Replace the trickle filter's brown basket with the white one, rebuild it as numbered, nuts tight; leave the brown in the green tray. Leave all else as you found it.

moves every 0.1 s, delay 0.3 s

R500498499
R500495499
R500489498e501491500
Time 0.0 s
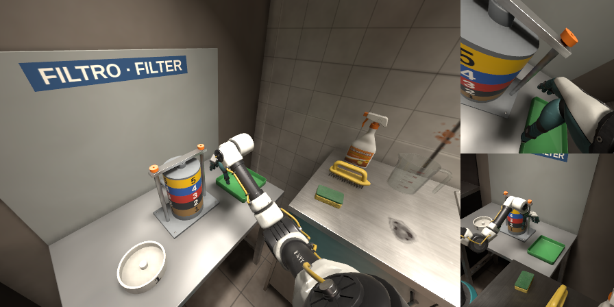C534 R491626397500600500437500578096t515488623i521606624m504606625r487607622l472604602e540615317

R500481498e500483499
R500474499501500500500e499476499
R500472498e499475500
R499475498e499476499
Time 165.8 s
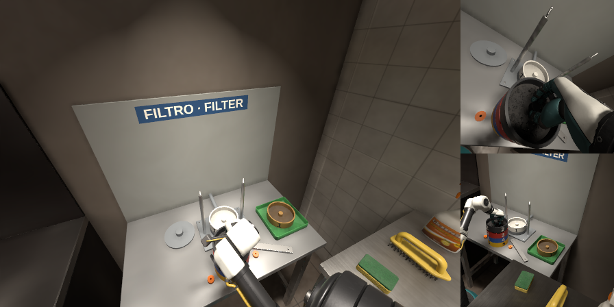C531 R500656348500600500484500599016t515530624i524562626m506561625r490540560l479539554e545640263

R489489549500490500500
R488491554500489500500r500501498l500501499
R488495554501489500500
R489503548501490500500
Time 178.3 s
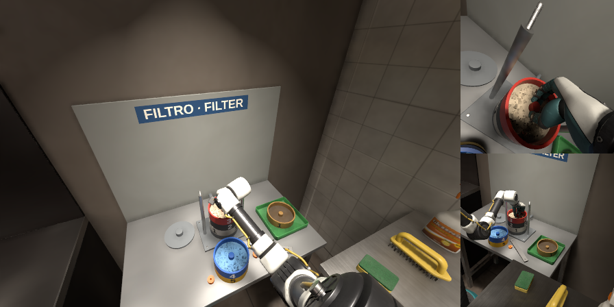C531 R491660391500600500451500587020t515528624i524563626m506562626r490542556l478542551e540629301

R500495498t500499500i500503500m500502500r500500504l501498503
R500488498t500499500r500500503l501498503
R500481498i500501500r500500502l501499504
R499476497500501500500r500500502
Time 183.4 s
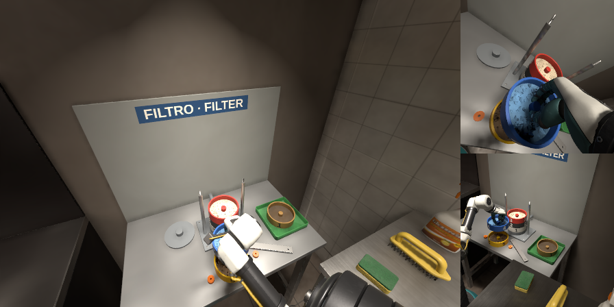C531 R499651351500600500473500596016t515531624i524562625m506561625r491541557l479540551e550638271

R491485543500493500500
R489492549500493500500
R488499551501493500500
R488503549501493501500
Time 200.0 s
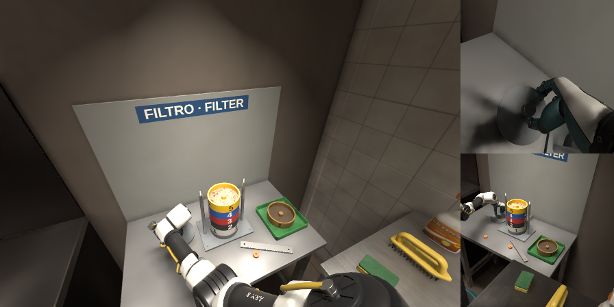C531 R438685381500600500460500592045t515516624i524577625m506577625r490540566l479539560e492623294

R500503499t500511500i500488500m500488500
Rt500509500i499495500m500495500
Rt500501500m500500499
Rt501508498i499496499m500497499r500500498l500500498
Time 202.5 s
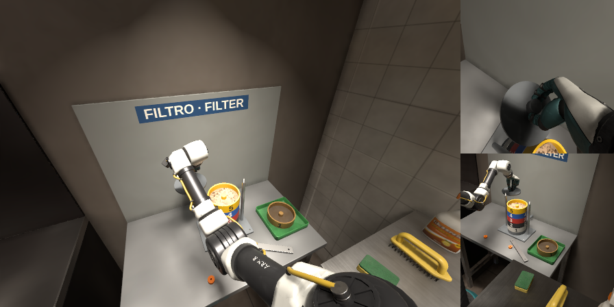C531 R459623404500600500456500590026t515525624i525567625m507566625r490543556l478542551e501608318

R546495483
R541501477
R532507474500499500500
R522516473500498500500
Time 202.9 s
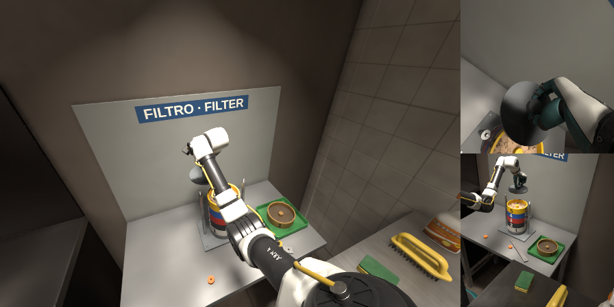C531 R477615403500600500455500589026t515525624i525567625m507566625r490543556l478542551e519612321

R515522476500497500500
R509522485
R504516494
R500508498
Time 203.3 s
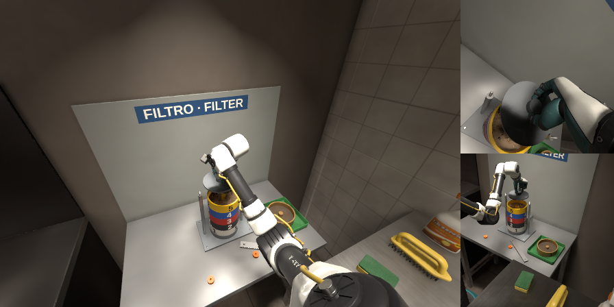C531 R490621393500600501453499588026t515525624i525567625m507566625r490543556l478542551e537619315

hold
hold
R500498498
hold
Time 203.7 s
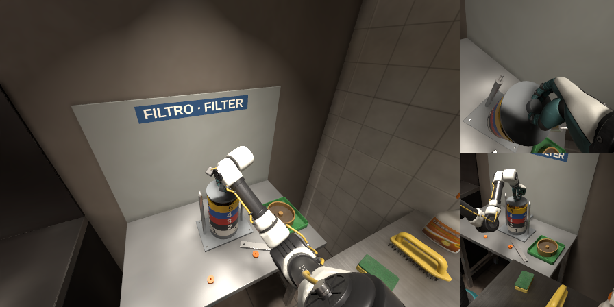C531 R491627391500600500452500588026t515525624i525567625m507566625r490543556l478542551e541621313

hold
hold
R500500499
R500503500500499500500
R500506500
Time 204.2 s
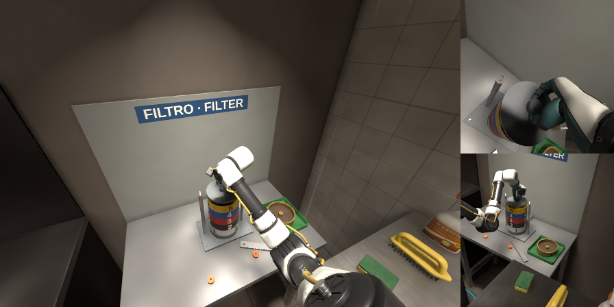C531 R491627391500600500452500588026t515525624i525567625m507566625r490543556l478542551e541621313

R499507499500500500500
R499506498
R499502498
R500499499
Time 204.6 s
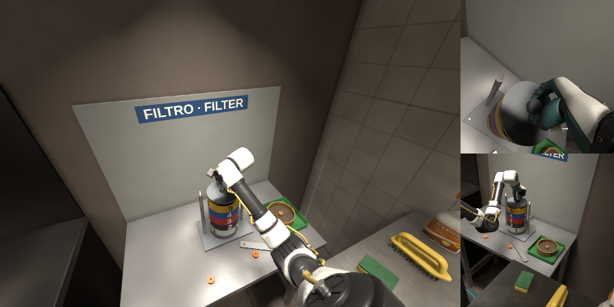C531 R492630391500600500452500588026t515525624i525567625m507566625r490543556l478542551e541621312

R500498499
hold
hold
Rt502509498i499495499m500496499
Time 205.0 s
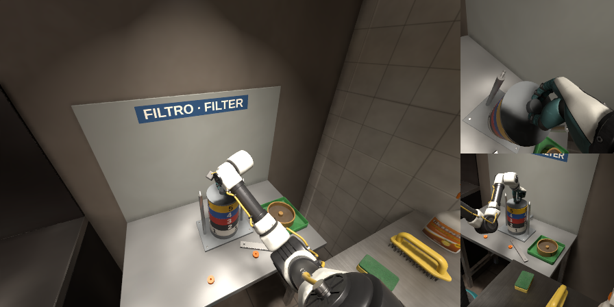C531 R491632391500600500452500588026t515525624i525567625m507566625r490543556l478542551e541622311

Rt500499500i500499500m500499500
Rt500498500i500502500m500502500
Rt500496500i500504500m500504500
Rt500494500i500509500m500509500r500499502l500499501
Rt500494500i499507500r500496504l501497503
Rt500497500i499504500r500499505l501498506
Rt499500500r500499503l501499503
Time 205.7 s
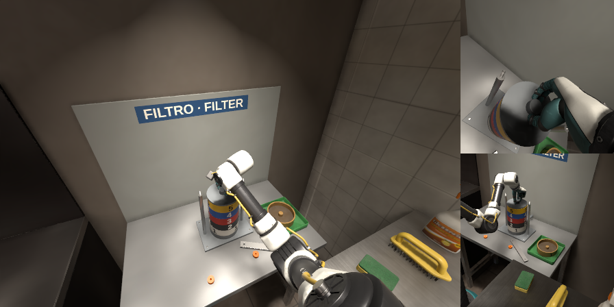C531 R491631392500600500452500588036t515520625i525572626m507571625r490543556l478542551e541622312

R500495499t500501500r500501504l500500502
R500488499r500500504l500500502
R500482496
R500480493500501500500r500500502
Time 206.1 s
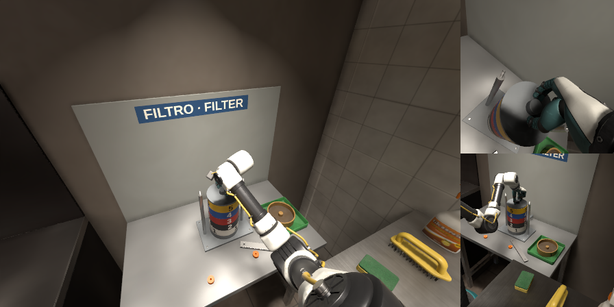C531 R492631392500600500452500588043t515518625i524576626m507576625r490541561l478540555e541622312

R502482484500504500500r500500502l500500502
R506485471500508500500r500499501
R510491460500511500500r500499501
R514497454500514500500l501500501
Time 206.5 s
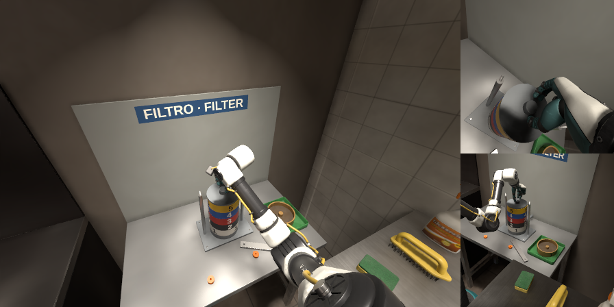C531 R492624389500600500454500589043t515518624i524576626m507576625r490541565l478540558e542620313

R517507454500514499500
R520518460499513499500
R522529468499512500500
R525537476500511500500
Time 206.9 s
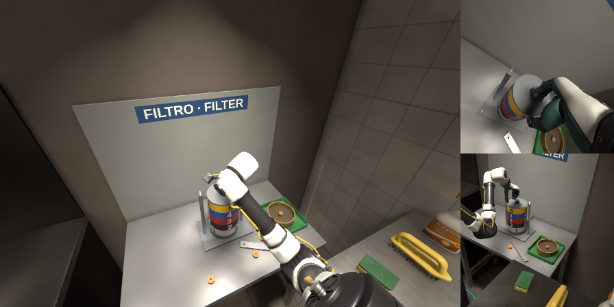C531 R498623371500600501471499596043t515518624i524576626m507576625r490540566l479539559e549626304

R526541484500510500500
R528543491499509500500
R529543497499508500500
R530542502500508499500
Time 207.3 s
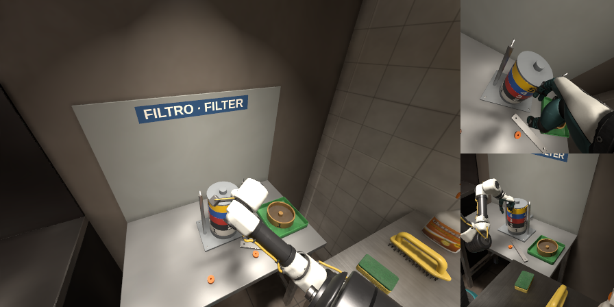C531 R508639361500600501488499599043t515518624i524576626m507576625r490540566l479539560e566627290

R530541505500508499500
R531541506500507500500
R531542507501506500500
R530543507501506500500
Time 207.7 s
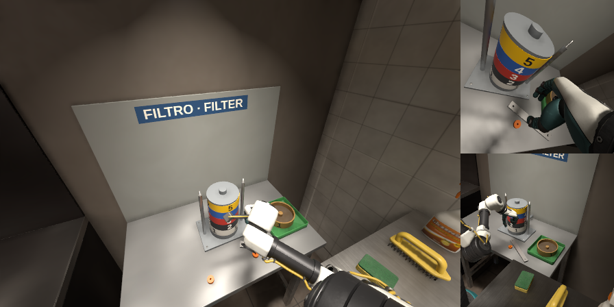C531 R521657361500600500500500600043t515518624i524576626m507576625r490540566l479539560e581619283

R526541506500505500500
R523540505500505500500
R517533504
R509523502500502500500
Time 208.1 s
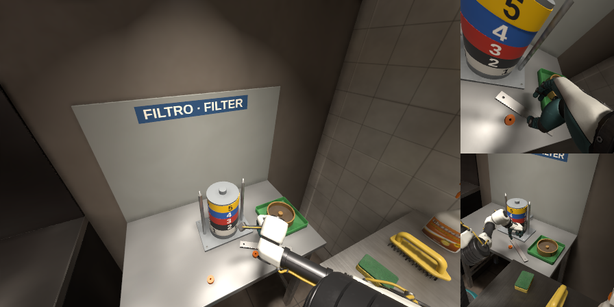C531 R535676364500600500508500600043t515518624i524576626m507576625r490540566l479539560e585617279

R503513501
hold
hold
hold
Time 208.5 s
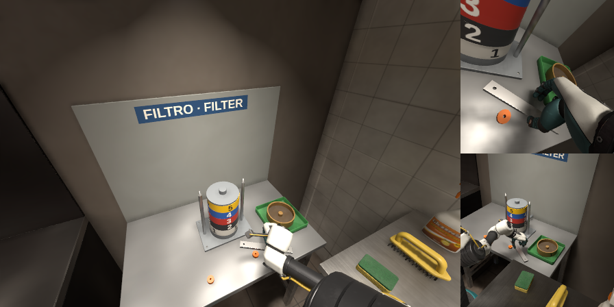C531 R540687365500600500512500599043t515518624i524576626m507576625r490540566l479539560e582621276

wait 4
R499499501
hold
hold
hold
R498505500
